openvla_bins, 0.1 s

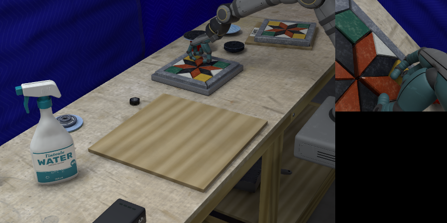R 111 -172 1876, 3 89 46, -81 -24 53, 17, tips 14 18 91, 14 58 92, 5 38 53. Base. Camera 802, -4 -87 -49

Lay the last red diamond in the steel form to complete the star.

128 128 128 128 128 128 54 128 126 129 128 130 129 128 128 128 128 128 128
